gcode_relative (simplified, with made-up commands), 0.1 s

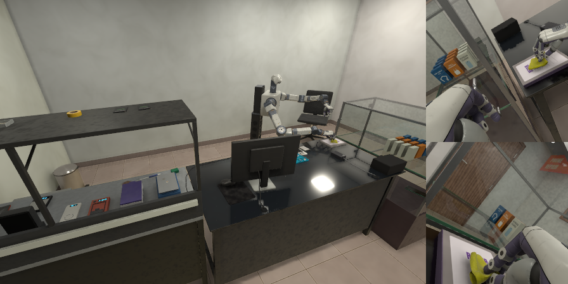R 743 -240 802, 53 21 -82, 76 30 57, 0, tips 13 39 125, 25 48 125, 6 52 126, -10 43 56, -22 42 51. L 664 93 938, -1 -21 -98, -76 63 -13, 21, tips 15 -21 124, 15 -72 125, 6 -43 74, -10 -40 66, -21 -40 59. Base. Camera 523 -2408 1710, -43 79 -45, 89 46 -3

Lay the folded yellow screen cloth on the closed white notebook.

T1 G91 G1 X0.0 Y0.0 Z0.0 A0.0 B0.0 C0.0 S0.5
T1 M100 (thumb) -1.0 -14.0 4.0
T1 M100 (index) 2.0 11.0 3.0
T1 M100 (middle) 0.0 10.0 2.0
T1 M100 (ring) 0.0 -1.0 3.0
T1 M100 (little) 0.5 -0.8 2.7
T2 G91 G1 X0.0 Y0.0 Z0.0 A0.0 B0.0 C0.0 S21.4
